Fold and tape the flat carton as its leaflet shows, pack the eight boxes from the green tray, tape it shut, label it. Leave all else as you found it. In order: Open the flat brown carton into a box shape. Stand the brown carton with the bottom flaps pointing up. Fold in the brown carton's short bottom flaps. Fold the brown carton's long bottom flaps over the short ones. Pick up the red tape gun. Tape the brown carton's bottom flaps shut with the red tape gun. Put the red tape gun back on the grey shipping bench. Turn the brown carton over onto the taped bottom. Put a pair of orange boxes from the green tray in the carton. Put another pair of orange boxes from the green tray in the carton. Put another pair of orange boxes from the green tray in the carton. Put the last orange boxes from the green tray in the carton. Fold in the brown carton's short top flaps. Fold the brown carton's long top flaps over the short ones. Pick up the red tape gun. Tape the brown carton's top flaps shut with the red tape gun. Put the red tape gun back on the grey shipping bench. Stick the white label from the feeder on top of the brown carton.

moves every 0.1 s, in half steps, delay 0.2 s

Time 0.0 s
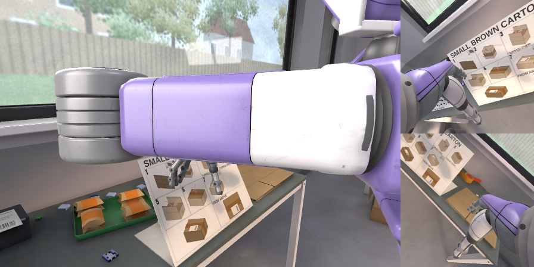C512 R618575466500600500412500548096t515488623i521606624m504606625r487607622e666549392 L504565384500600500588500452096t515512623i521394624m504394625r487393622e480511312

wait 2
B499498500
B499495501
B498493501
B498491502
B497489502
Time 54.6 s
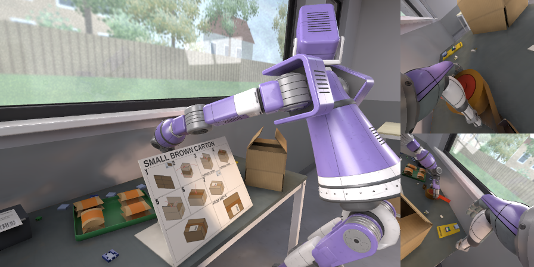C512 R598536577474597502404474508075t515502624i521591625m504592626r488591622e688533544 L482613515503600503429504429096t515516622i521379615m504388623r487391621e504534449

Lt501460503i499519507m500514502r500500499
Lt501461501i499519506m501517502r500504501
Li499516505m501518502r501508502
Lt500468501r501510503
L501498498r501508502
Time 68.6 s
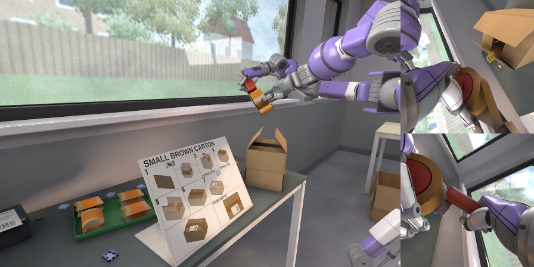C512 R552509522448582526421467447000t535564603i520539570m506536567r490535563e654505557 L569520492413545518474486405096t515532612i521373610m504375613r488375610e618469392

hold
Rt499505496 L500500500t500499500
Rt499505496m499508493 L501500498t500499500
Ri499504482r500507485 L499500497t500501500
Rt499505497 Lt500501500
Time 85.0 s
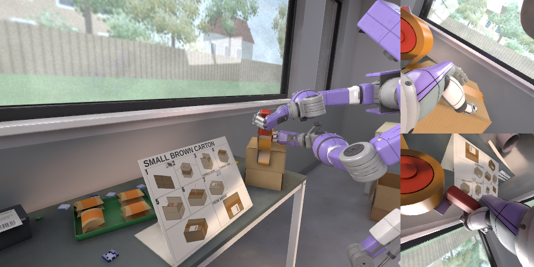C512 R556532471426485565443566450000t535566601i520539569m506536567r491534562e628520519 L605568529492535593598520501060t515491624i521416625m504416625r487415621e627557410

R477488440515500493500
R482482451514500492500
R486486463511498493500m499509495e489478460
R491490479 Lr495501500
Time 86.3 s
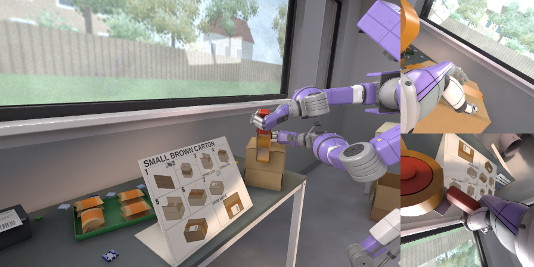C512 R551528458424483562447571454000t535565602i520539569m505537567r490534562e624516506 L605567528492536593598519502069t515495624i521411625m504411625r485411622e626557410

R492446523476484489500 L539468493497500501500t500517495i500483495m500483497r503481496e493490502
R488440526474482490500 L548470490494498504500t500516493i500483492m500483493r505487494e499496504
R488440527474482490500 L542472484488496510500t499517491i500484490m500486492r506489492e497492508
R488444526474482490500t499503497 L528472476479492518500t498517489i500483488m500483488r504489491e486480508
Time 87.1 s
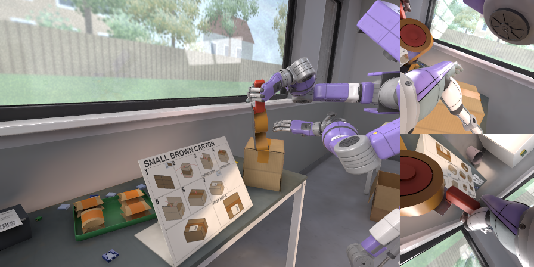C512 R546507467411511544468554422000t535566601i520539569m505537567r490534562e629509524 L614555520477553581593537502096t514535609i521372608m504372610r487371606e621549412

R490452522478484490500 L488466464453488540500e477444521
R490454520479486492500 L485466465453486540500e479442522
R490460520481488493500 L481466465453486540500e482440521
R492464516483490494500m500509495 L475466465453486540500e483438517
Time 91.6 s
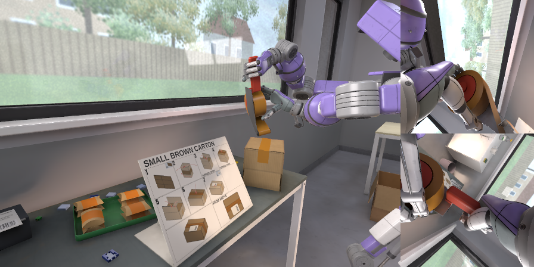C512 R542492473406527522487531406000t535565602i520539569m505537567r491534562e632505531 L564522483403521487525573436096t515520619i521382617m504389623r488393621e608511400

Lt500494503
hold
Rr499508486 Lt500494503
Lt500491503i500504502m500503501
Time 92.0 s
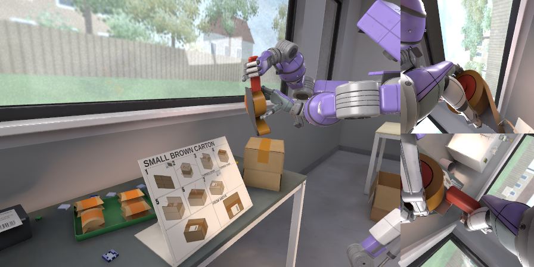C512 R542492473406527522487532406000t535565602i520539569m505537567r491534562e632505531 L564522483403522487525573436096t515515622i521382617m504388622r487391621e608511400

Lt500475505i500512505m500509502r500501500
Lt501460503i499520506m500514502r500503501
Rm500509495 Lt501456502i499521506m500517502r500506501
Lt500461501m501518502r501508502
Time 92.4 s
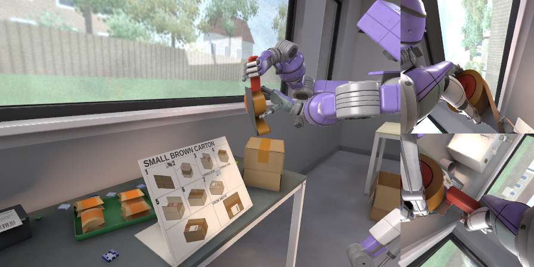C512 R542492473406527521488532406000t535565602i520539569m506537567r491534562e632505531 L564522483403522487525573436096t516505624i521388619m503389623r487392621e608511400

Lt499464501r501508502
Lr501509502
Lt498464501
Rt501493502i498504501m500501500r499503496
Rt501481512i498502522m500501512r500501501
Rt496457523i500522549m499514539r499501522
Rt484435520i504556552m499545554r497530552 Lt498463501r501502501
Rt484442509i501565530m499566543r495558555
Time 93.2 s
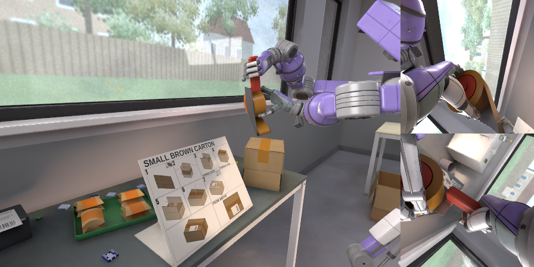C512 R542492473406527522487532406000t536554609i518538583m506536575r491534566e632505531 L563522482403522486526573436096t516505624i521388619m503389623r487392621e608511400

Rt487462498m499555519r498564533 L500498500499500502500t497463501r502509502
Rt492484496i498519495
Rm500510499r501519498
Rr500511498 L503496499
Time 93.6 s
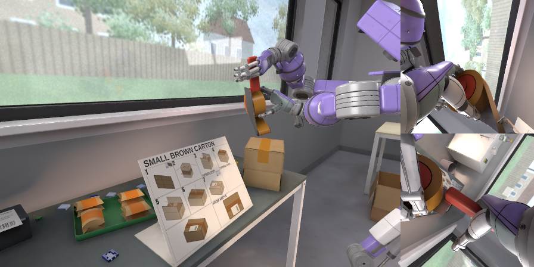C512 R542492473406528522487532406096t519490624i521602625m504600626r487592624e632505531 L563523483403522486525572436096t516506624i522388619m504389623r487392621e608511400

R511498498498508499500t499505502i501495501m500495500r500498499
R531496497497524497500t500511502i501490501m500489500r500492499
R557490489495524496500t500511502m500489500r500490500
R578478480495510496500t500505502i500501500m500500499r500497500
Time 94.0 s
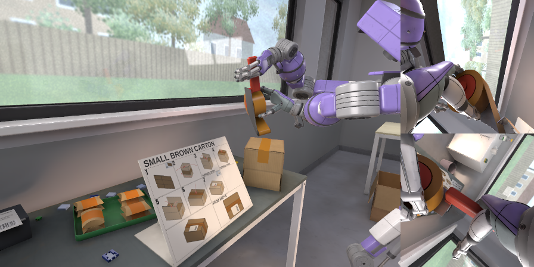C512 R543492473408529526484531406096t515489623i520600626m504602626r487601622e632504531 L564522482403522486525573436096t516506624i522388619m504389623r487392621e608511400

R591470472497498497500t500516502i500496501m500498500r500498500
R597468470499496497500t499499499i500498499 Lt496463501i499517505m501518502r502510502
R591474489495500496500i500498499 L504498500499502497500
R579486523488504491500t499494498 L509498499496504494500
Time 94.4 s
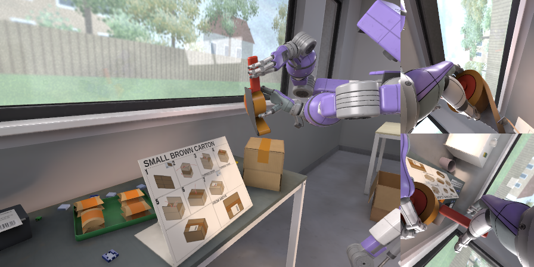C512 R560488469410531531478530407076t516504627i521594627m504596625r487595621e633501532 L564522482403521486525573436096t516506624i522388619m504389623r487392621e608511400

R565502560483508487500t500500499i500500499 L515496499495508492500t495463501r501504501
R553514586478512483500t501514501i500494501m500496500 L517496500493508491500
R547518596477514483500t500501500i500499500m500499500e558522573 L518496498491508490500r502511503
R548518601475514480500e568520574 L518496498492510488500
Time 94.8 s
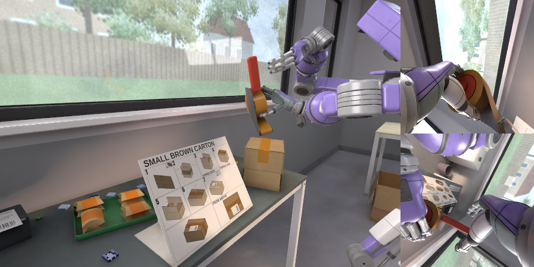C512 R576486476413539531476522406079t515500624i521594626m504594626r487594621e640502542 L566522482404526490526570433096t515506624i522388619m504389623r487392620e608510397

R547520596475514480500t500495499i500502499m500502500 L520494497492510488500
R545526591473514480500 L522494498490510486500t498464501i498516505r501509502
R540540587470518478500 L525496496488512485500
R535552579465520474500 L527494497487514482500e504468478
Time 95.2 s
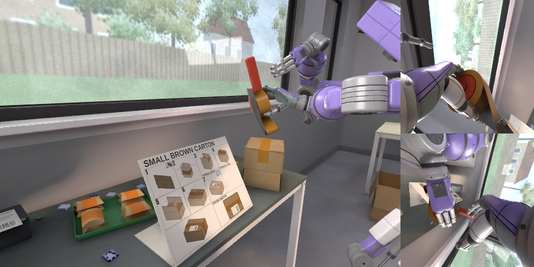C512 R586491496423556531469509405077t515501624i521593626m504593626r487594621e655507557 L570522482406533494527563427096t514506624i522388619m504389623r488392621e608506393

R529566571462522471500 L531494497486516480500
R525578565457526467500 L534492495485516477500
R524586562453528466500 L536494494483518477500
R522586561453528466500 L536494496483518477500
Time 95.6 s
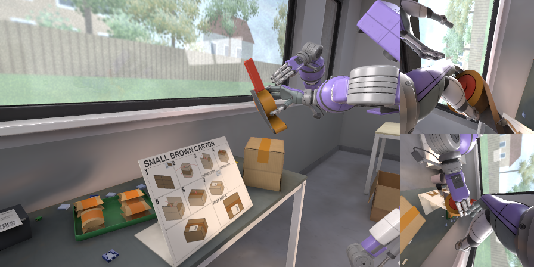C512 R594504512440576523455492411078t515501624i521593625m504593626r487594621e672514566 L576522482411546500526551418096t514506624i522388619m504389623r487392621e609500387

R523590564453528466500 L537492497483520477500
R523592564453526466500 L537494497483520477500e512458479
R522580557458524469500 L533494497484516479500t498464501i497516504r502510502
R517566547465520474500 L527492497487512482500
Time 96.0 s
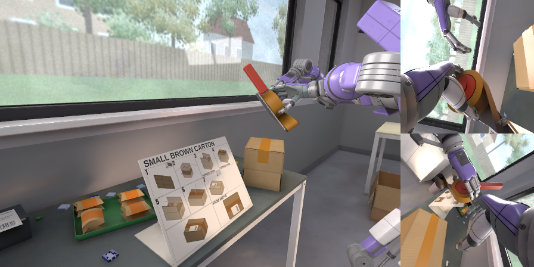C512 R599523525465593503434477428078t515501624i521593625m504593626r487594621e693515571 L584521481421561505522536409096t514506624i522388619m504389623r487392621e611492382

R511546534477514483500 L518492498492510486500m500518502r503504501
R505522515
R501506503498502499500 L503498499
hold
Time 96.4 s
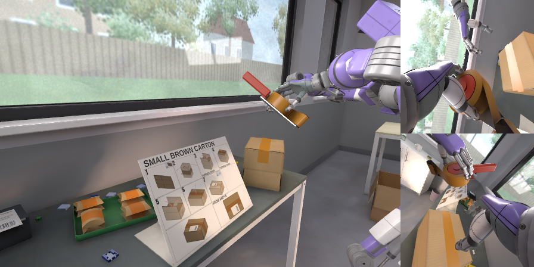C512 R603536533479597485422474443078t515501624i521593625m504593626r487594621e701511572 L589521481429570507517526405096t515506624i522388619m504389623r487393621e613488380

hold
Le503490503
Le510466502
Le516450504
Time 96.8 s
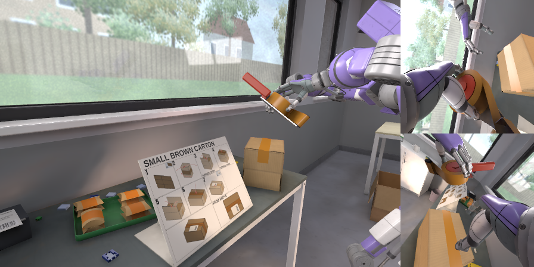C512 R603536533479597485422474443078t515501624i521593625m504593626r487594621e701511572 L589521481429570507517527405096t515505624i522388619m504389623r487393621e613487381

Lt499465501m501519502r503506502e518450504
hold
Li496515504r503508502
Lr503506501
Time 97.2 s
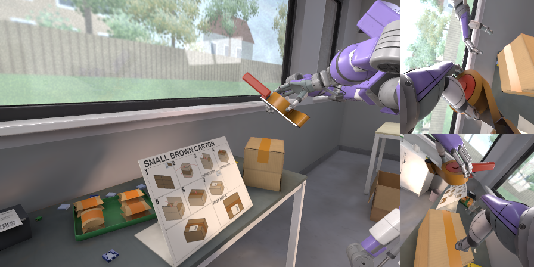C512 R603536533479597485422474443078t515501624i521593625m504593626r487594621e701511572 L589521481429570507517527405096t515505624i522388619m504389623r487393621e616479381

hold
R502500501
Lt496466501m500519502
B502501496
B507504488
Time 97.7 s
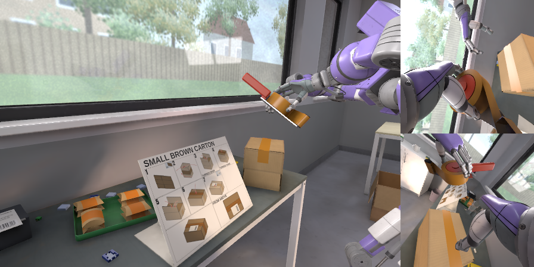C512 R603536533479597485422474443078t515501624i521593625m504593626r487594621e701511572 L589521481429570507517527405096t516505624i522388619m504389623r487393621e616479381

B514509478
L496500499 B521513467
B527516456
B533519446
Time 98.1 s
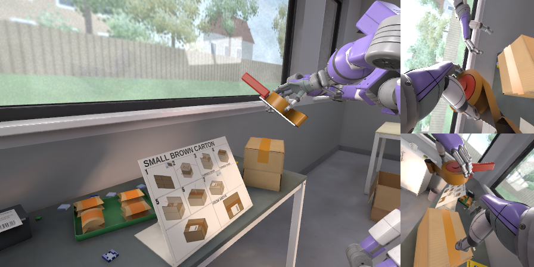C512 R603536536478596486420474446078t515501624i521593625m504593626r487594621e703511570 L587521484429570510513526404096t516506624i521388619m504389623r487393621e607479384

Lt495466501r504506502 B539522438
B542523433
B547525426
B548526423
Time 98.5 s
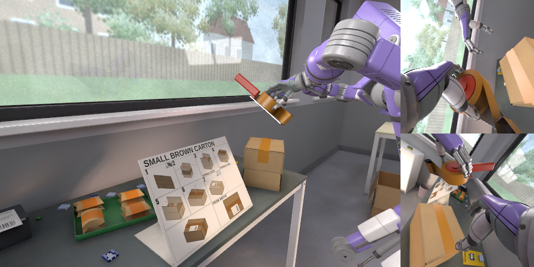C512 R604536546476596489412474460078t515501624i521593625m504593626r487594621e708511563 L580521498432570521497526404096t515506624i521388619m504389623r487393622e581479397

B550527420
B552528417
B552528416
Lr505508501 B550527419
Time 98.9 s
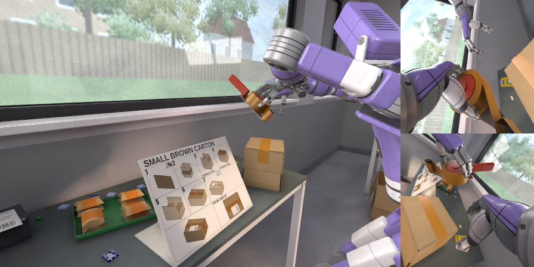C512 R608536560474596495405474481078t515501624i521593625m504593626r487594621e713511553 L573521519438570536476527407096t515505624i521388619m504389623r487393622e551479421

B549526422
B545525428
B541523435
B536520441
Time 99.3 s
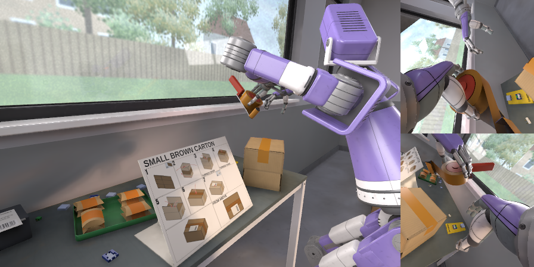C512 R614536573474596501404474504078t515501624i521593625m504593626r487594621e715511542 L571521541449570549455527415096t515506624i522388619m504389623r487393621e528479450

B530517451
B524514460
B518511470
L501498498502500501500 B512507481
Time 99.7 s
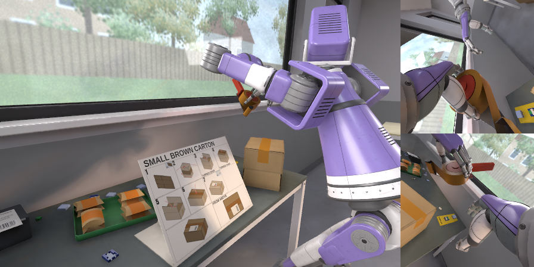C512 R621536582474597505405474519078t515501624i521593625m504593626r487594621e716511534 L573521557457570557441526423096t515506624i522388619m504389623r487393621e516479473

B505504491
hold
hold
L501496496
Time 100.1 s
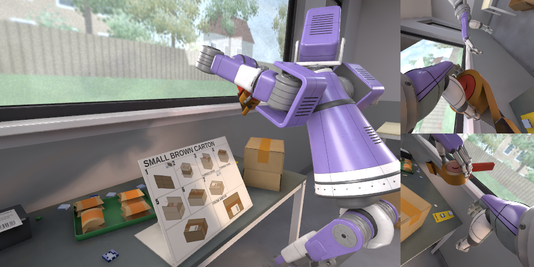C512 R623536584475597507406474524078t515501624i521593625m504593626r487594621e716511533 L574521562460570559438527427096t515506624i522388619m504389623r487393621e514479478

hold
hold
hold
hold
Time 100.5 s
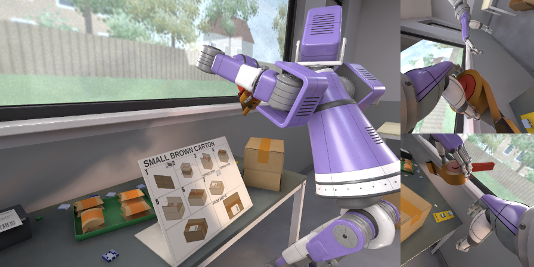C512 R623536584475597507406474524078t515501624i521593625m504593626r487594621e716511533 L574521561460570559438527427096t515506624i522388619m504389623r487393621e514479478

L481504482497502497500
L457512465491502495500t496467501m500520502
L434518448485502490500
L424520440483504489500e448510404
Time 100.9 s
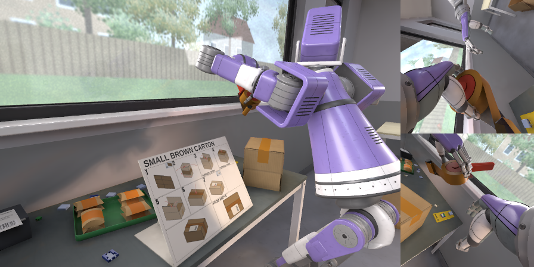C512 R624536584475596507407474524078t515501624i521593625m504593626r487594621e716511533 L572522559461571558437526427096t515506624i522388619m504389623r487393621e510480473

L421522437481504489500e452512395
L420524434481504489500e460512389
L420524434481504489500
L417526435481504489500
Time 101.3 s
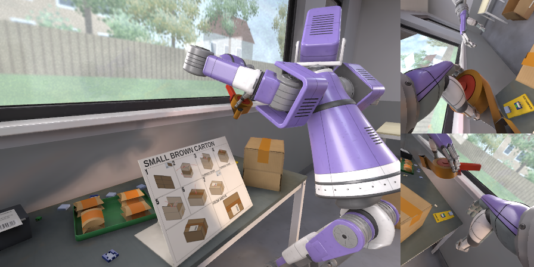C512 R623536583475596507407474524078t515501624i521593625m504593626r487594621e716511533 L556527546469581549437522425096t515506624i522388619m504390623r487393621e500483451

L420532439481504489500
L425542442483504489500
L430554446483504489500
L430562448485504490500
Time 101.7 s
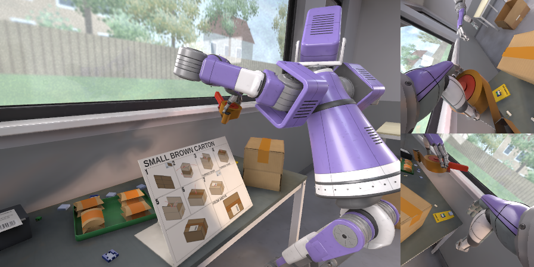C512 R623536583475596507407474524078t515501624i521593625m504593626r487594621e716511533 L540534533478589539436517425096t515506624i521388619m504390623r487393621e496490431

L433564452486504493500
L433566452486504493500e506534455
L433566452484504492500i496514504m501520502r504507502e504526461
L433566452486504493500e505524468
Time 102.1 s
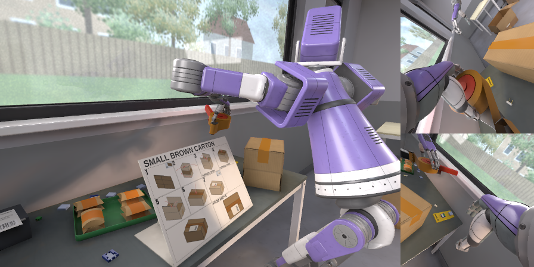C512 R623536583475597507406474524078t515501624i521593625m504593626r487594621e716511533 L526548521485594529435513425096t515506624i521388619m504390623r487393621e496499419

L433568456486504493500
L432570464488504493500
L434572482491504495500
L432578498492504497500
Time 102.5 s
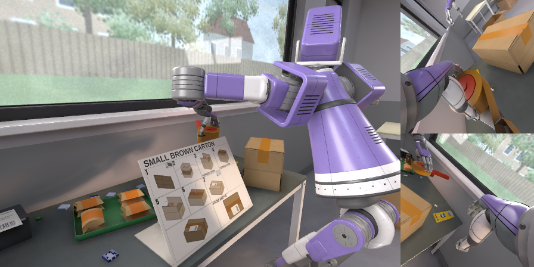C512 R623536583475597507406474524078t515501624i521593625m504593626r487594621e716511533 L512563511493598519434510426096t514506624i521388619m504390623r487393622e497504414

L434580510494504498500
L435580514496504499500
L434582516498504499500e492526563
L434580516497504501500t498466501i495514504r504508502
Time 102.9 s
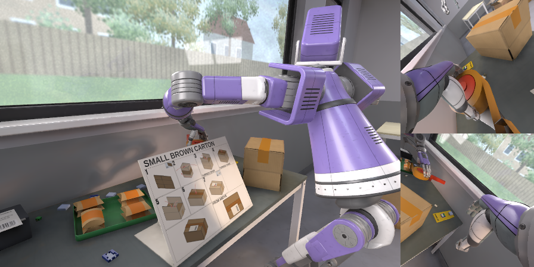C512 R623536584475597507406474524078t515501624i521593625m504593626r487594621e716511533 L498580511497599514432508427096t514506624i521388619m504390623r487393622e495509423

L439580514496504500500
L446578512498504499500e507562560
L465574508e512568543
L482568502499500502500e512560526
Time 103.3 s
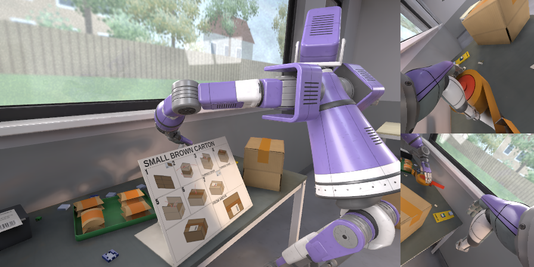C512 R623536583475597507406474524078t515501624i521593625m504593626r487594621e716511533 L485597514498599512430507429096t514506624i521388619m504390623r487393622e495518437

L496546500
L498524499
L498514499
L501512498
